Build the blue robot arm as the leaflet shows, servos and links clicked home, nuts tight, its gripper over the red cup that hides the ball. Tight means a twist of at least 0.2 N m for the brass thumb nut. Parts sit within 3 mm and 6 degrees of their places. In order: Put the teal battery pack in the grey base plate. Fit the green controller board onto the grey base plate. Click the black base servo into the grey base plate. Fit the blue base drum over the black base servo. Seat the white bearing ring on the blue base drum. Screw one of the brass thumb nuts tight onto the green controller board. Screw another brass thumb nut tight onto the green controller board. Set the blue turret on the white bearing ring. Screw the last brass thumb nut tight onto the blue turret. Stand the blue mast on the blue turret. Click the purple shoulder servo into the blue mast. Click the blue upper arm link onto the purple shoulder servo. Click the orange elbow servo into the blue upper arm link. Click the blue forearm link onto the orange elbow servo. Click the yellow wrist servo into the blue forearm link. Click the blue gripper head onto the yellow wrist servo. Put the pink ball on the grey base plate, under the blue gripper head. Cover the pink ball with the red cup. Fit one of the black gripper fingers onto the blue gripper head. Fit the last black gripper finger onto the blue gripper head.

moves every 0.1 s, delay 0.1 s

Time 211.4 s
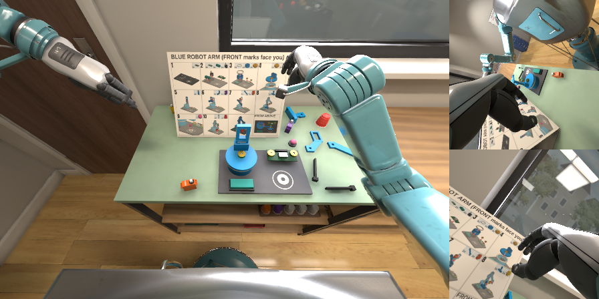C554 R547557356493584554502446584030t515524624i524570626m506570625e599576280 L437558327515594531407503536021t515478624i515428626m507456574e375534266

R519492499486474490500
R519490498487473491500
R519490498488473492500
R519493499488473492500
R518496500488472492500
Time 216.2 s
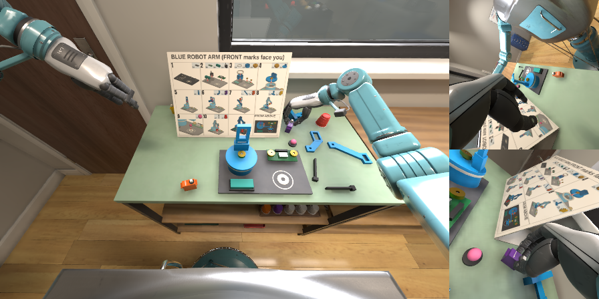C554 R569607363497600502413496548014t515531624i524560625m506561625e599570284 L439559328513595530405503531021t515478624i515428626m507456574e376534268

R500478489 L527503511494482503500
R501472489501499500500 L527502511494482502500
R501468491 L522501509495485502500
R500465492502499500500 L518501508496487501500
R501464492503498501500 L517500507497489501500
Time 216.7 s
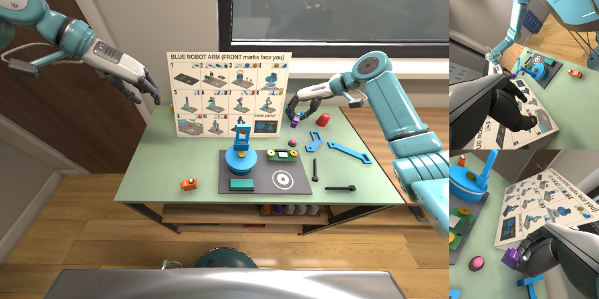C554 R569592358497600504412496547014t515531624i524560625m506561625e604568282 L451560333501597522400501503021t515478624i515428626m507456574e382532275

R501465493503498501500 L516500507497489501500
R501467493 L515500506497490501500
R500479496501499500500 L509500504498494501500
hold
R500500500
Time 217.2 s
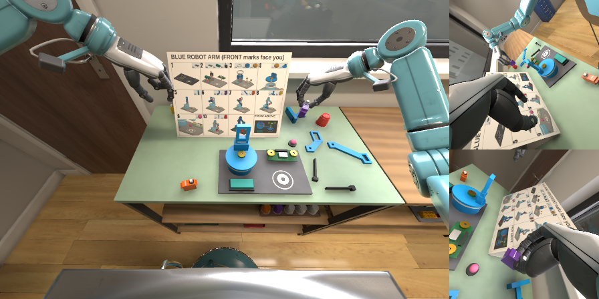C554 R570579356496600507411493545014t515531624i524560625m506561625e606564282 L457560335497598518401498489021t515478624i515428626m507456574e385530279

R500500500 L500500500
hold
Lt500503501i500495501m499500505
Lt500514502i501487501m498495523
Lt500525501i503478501m497472544
Lt500527499i505474498m501448543
Lt500520497i504484498m502449525
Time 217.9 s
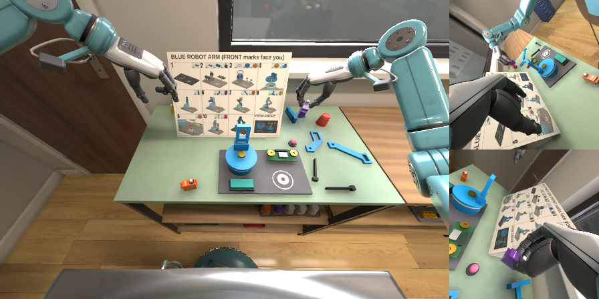C554 R570579356496600507411493545014t515531624i524560625m506561625e606564282 L457560335497598518401499489070t515502626i518404627m505431619e385530279

Li505490497m501465506
Li504496499m501483500
hold
B499500500
B490500500
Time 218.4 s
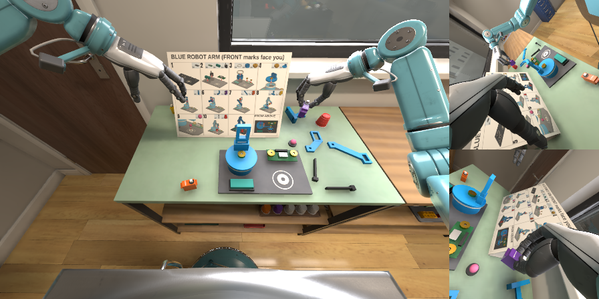C554 R570579356496600507411493545014t515531624i524560625m506561625e606564282 L457560335497598518401499489096t515512623i524394624m507394625e385530279

B475500500
B461500500
B453501500
B454501500
B463500500
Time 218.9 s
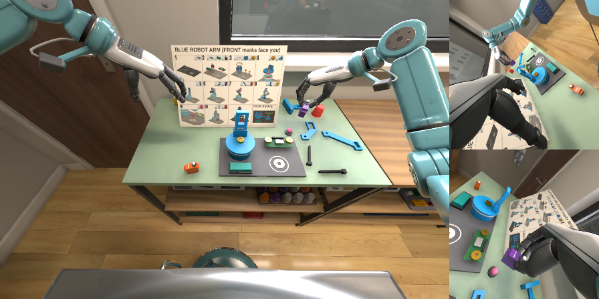C554 R570579356496600507411493545014t515531624i524560625m506561625e606564283 L457560335497598518401499489096t515512623i524394624m507394625e385530280

B478500500
hold
hold
hold
hold
